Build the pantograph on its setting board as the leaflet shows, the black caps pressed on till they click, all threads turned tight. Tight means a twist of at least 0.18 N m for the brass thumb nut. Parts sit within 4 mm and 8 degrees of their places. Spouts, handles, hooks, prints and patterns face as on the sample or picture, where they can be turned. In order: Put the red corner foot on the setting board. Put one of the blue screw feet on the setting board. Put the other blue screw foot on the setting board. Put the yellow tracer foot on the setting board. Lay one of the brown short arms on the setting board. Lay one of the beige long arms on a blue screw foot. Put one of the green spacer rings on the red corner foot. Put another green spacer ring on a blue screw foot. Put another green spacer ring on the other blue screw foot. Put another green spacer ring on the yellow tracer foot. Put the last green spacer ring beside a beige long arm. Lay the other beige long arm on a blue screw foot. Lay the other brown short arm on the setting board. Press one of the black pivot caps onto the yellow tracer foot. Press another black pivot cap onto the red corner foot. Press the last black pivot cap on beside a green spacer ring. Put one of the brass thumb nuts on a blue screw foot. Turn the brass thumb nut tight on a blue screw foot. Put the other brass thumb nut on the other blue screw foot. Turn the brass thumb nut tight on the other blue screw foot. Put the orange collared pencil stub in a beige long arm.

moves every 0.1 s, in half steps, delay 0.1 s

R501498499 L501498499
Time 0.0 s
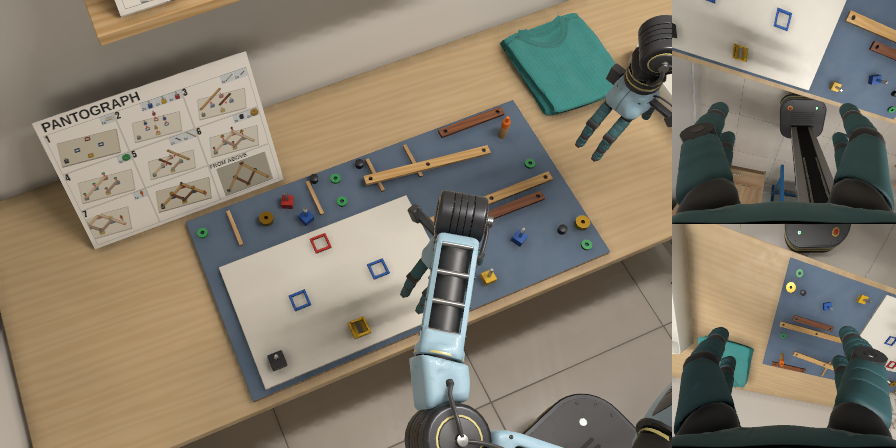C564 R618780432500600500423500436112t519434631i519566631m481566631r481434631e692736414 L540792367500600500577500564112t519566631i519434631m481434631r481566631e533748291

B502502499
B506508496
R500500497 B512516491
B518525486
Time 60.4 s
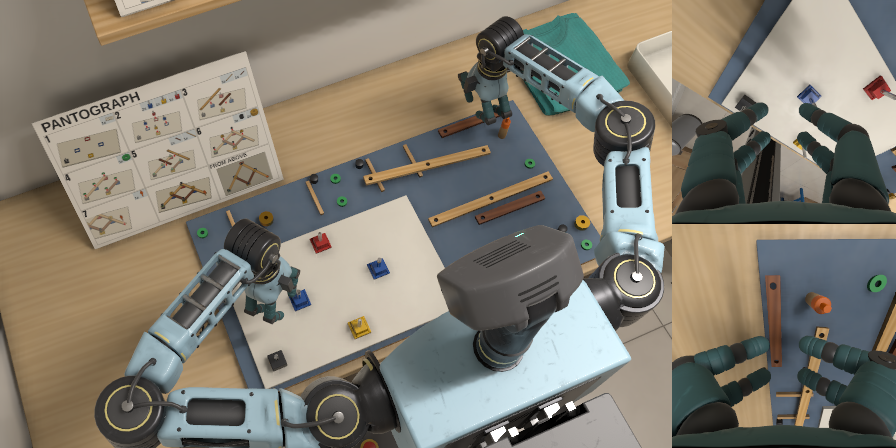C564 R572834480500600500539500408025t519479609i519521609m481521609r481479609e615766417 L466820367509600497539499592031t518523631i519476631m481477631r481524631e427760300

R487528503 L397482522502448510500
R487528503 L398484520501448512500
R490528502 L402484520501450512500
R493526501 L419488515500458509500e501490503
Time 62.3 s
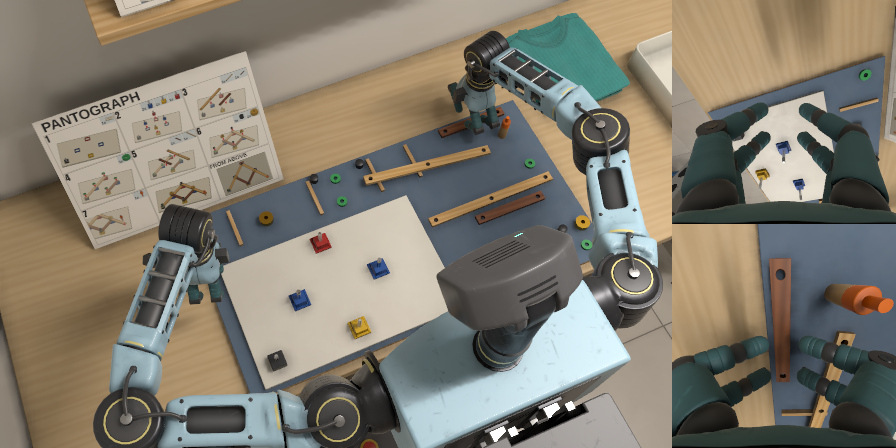C564 R569845481500600500539500408025t519479610i519521609m481521609r481479609e608772418 L438816374500600500492500600031t518523631i519476631m481477631r481524631e427759298

hold
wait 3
R498508499500498500500
R496518498
R496530500
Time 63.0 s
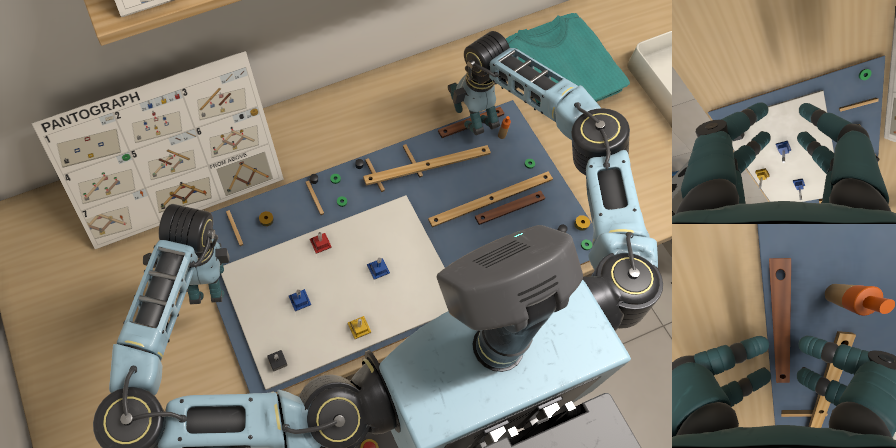C564 R568846481500600500539500408025t519479610i519521609m481521609r481479609e608772418 L438816374500600500492500600031t518523631i519476631m481477631r481524631e427759298

R498536499
R498534499
R501528498
hold
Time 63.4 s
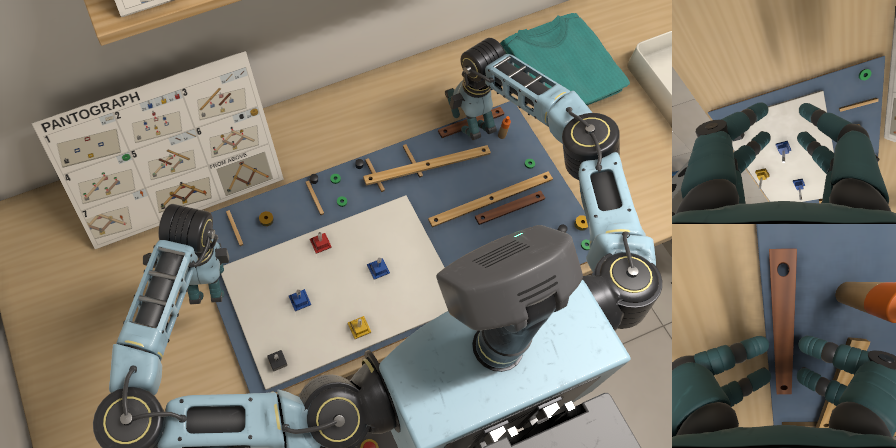C564 R568851481500600500540500408025t519479610i519521609m481521609r481479609e605775417 L438816374500600500492500600031t518523631i519476631m481477631r481524631e427759298

R502508496
hold
hold
hold
Rt500505500i500495500m500495500r500505500
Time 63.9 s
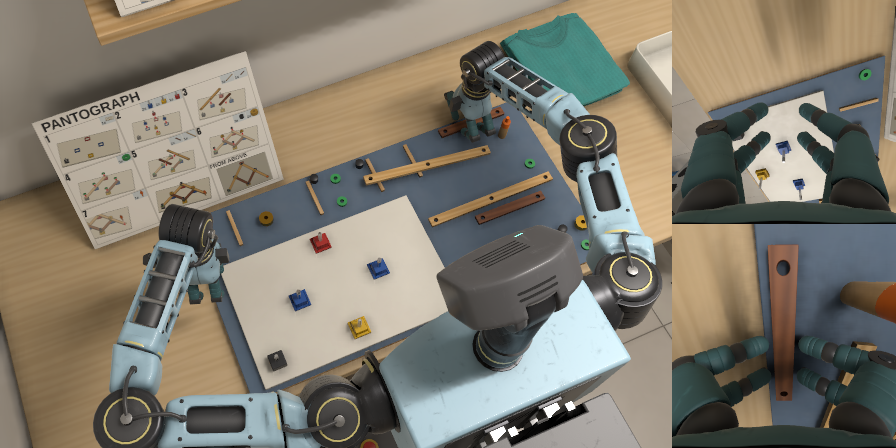C564 R568853481500600500540500408025t519479610i519521609m481521609r481479609e605776417 L438816374500600500492500600031t518523631i519476631m481477631r481524631e427759298

hold
Rt500505499i500495500m500495500r500505500
Rt500505499i500495500m500495500r500505500
Rt500505500i500495500m500495500r500505500
